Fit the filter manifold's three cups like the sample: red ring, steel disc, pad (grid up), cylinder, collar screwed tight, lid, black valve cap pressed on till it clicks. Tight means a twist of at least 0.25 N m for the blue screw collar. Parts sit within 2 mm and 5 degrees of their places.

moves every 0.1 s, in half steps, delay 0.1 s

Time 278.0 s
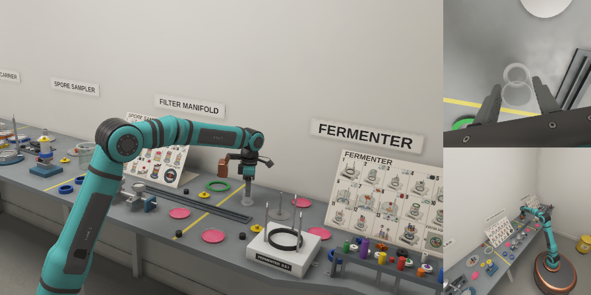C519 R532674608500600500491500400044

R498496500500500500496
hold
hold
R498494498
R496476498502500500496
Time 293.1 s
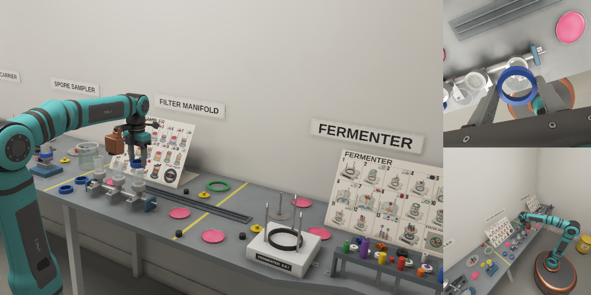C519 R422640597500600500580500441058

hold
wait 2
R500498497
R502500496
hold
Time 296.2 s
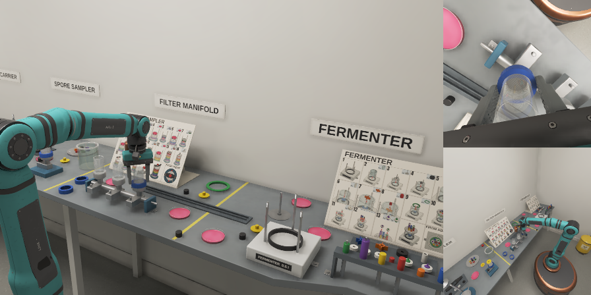C519 R422660597500600500404500474058

R498502498500652500500
R500500498500652500500
R499502498500652500500
R499502498500652500500
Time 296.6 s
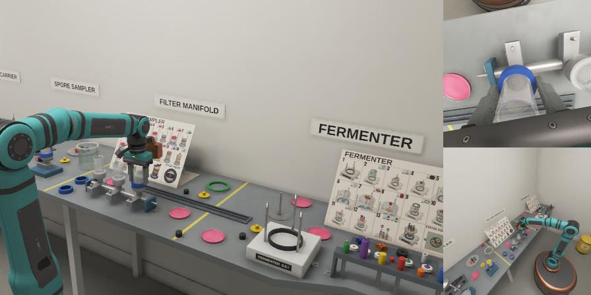C519 R422660597500600500416500554058

R499502499500652500500
R499502497500652500500
R499502497500652500500
R498500498500652500500
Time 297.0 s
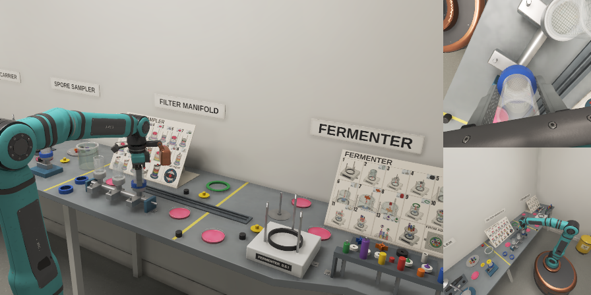C519 R422660597500600500483500599058

R498500498500652500500
R498500499500652500500
R499500498500652500500
R499502498500652500500
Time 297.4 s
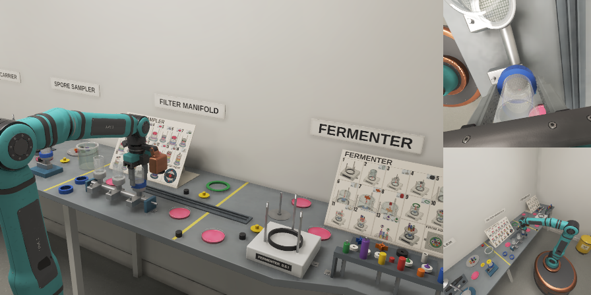C519 R422660597500600500562500579058

R498502499500652500500
R498500499500644500500
R499500498500606500500
hold
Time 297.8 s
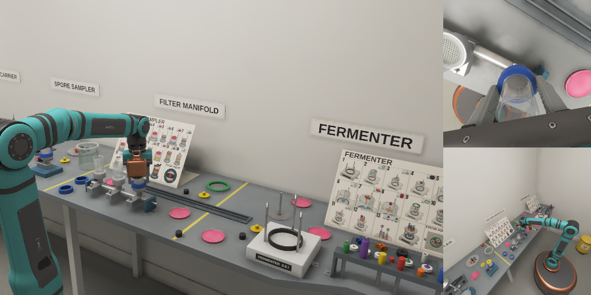C519 R422660597500600500600500508058

hold
hold
R500500498500502500500
hold
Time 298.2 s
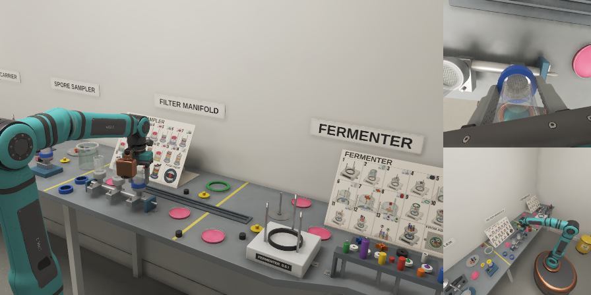C519 R422660597500600500598500482058

hold
R500500498500500500512
hold
hold
hold
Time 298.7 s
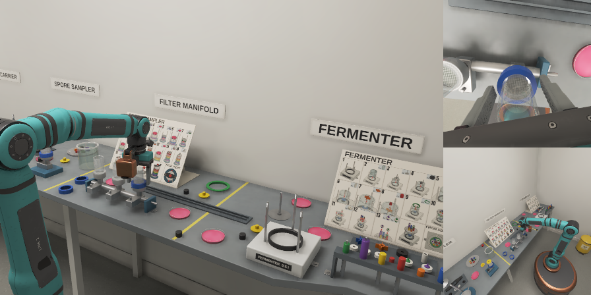C519 R422661597500600499598500482070

R498498498500476500500
R498498498500434500500
R498498498500390500500
R500498498502364500500
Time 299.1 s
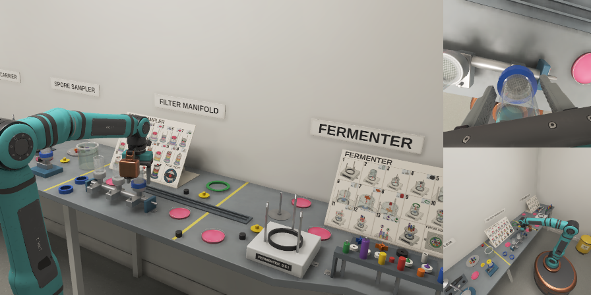C519 R422661597500600499600500500070

R500498498502354500500
R501498498500352500500
R499498497501352498500
R498500499501354498500
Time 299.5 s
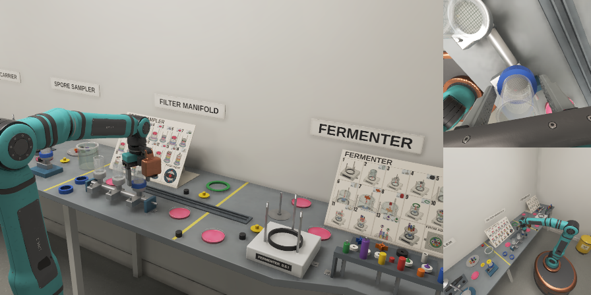C519 R422661597500600500570500571070

R499500498502354499500
R499498498500354500500
R499498498500352500500
R500498498500352500500
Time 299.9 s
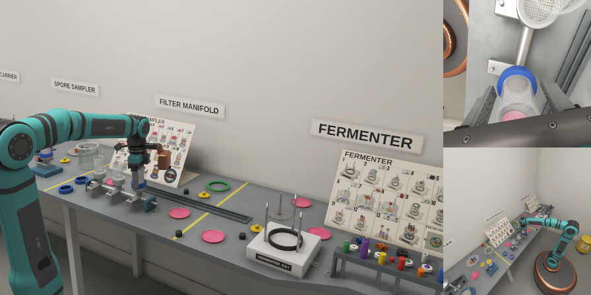C519 R422661597500600500497500600070

R498498498500352500500
R499498497500352500500
R499498497500352500500
R500498497501352501500
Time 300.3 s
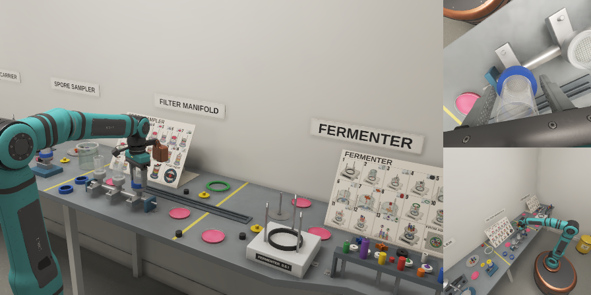C519 R422661597500600499425500566070

R499498498501352502500
R499498498500354500500
R500498498500354500500
R500498498500354500500
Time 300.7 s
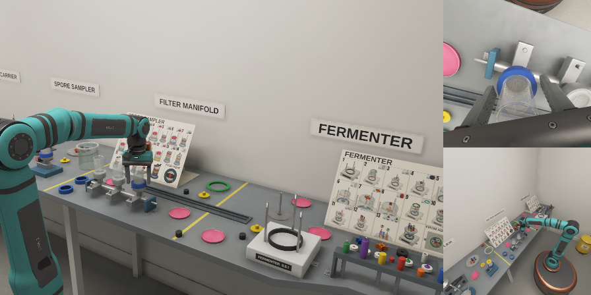C519 R422661597500600500400500491070

R498498498500352500500
R499498497500352500500
R498498499500352500500
R499498499500352500500
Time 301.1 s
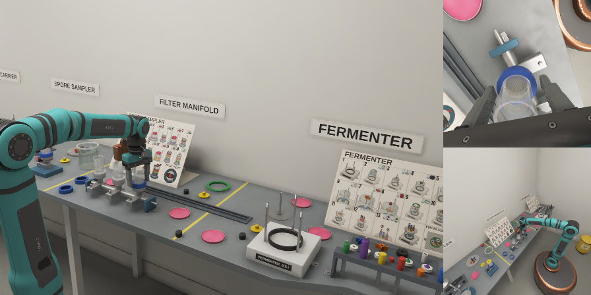C519 R422661597500600500438500421070

R499498498498352501500
R499498498498352501500
R500498498498352500500
R500498498500354500500
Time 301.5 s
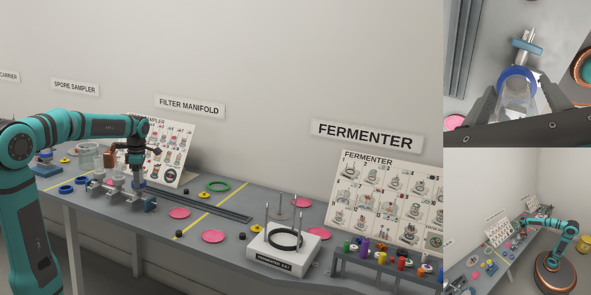C519 R422661597500600500505500400070

R501498498500358500500
R499498497500394500500
R498498499500438500460
R499498499500476500460
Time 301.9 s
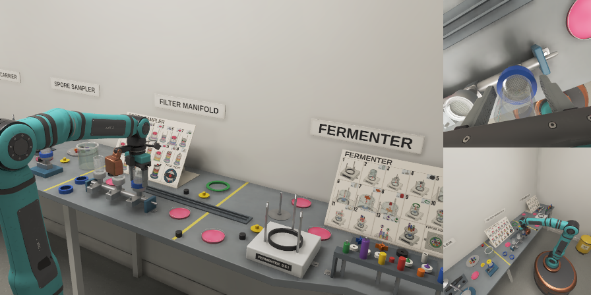C519 R422661597500600500577500436069

R499498498500494500460
R499498498500500500490
R499498498500506500490
R499498498500540500490
R499498498500584500500
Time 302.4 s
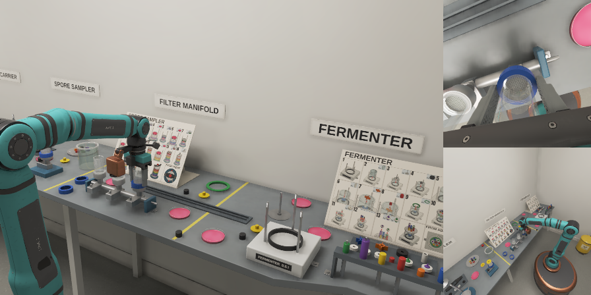C519 R422661597500600500580500440058

R499498498500622500500
R499498499500642500500
R499498497500646500500
R499498497500648500500
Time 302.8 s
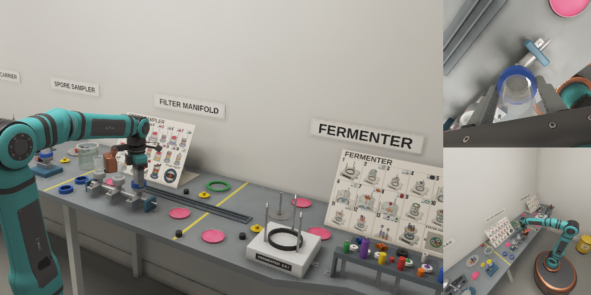C519 R422661597500600500538500407058

R500498498500648500500
R500498498500648500500
R500498498500648500500
R499498498500648500500
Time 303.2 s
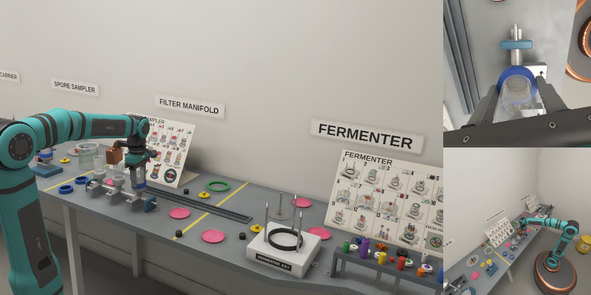C519 R422661597500600500458500409058

R500498497500648500500
R500498497500648500500
R499498497500648500500
R499498497500646500500
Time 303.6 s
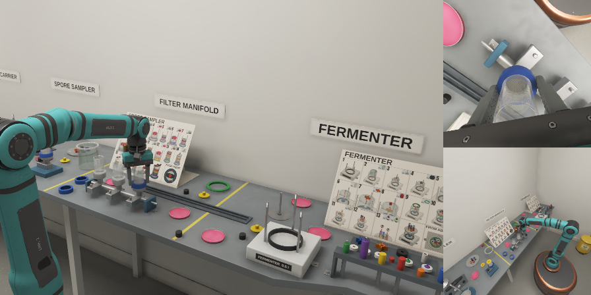C519 R422661597500600500405500468058

R498498498500646500500
R500498498502648500500
R499498496502648499500
R498498496500648500500
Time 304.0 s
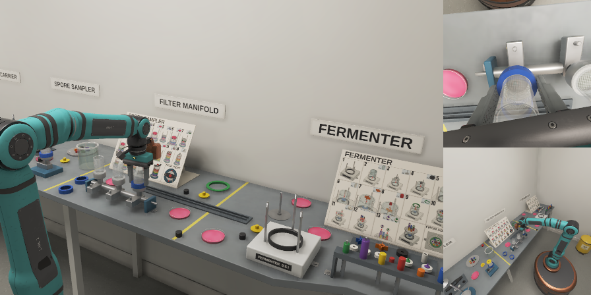C519 R422661597500600500412500547058

R497498497500648500500
R500498497500648500500
R499498497500648500500
R499498498500648500500
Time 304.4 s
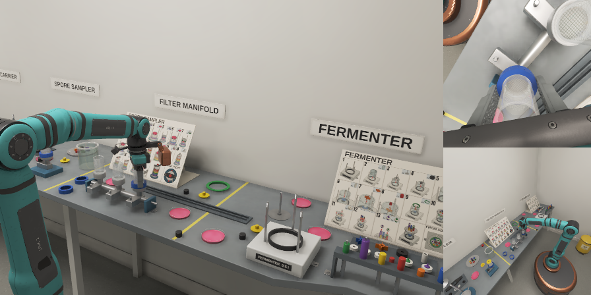C519 R422662597500600500474500597058

R498498498500648500500
R498498498500648500500
R499498498500646500500
R499498498500646500500
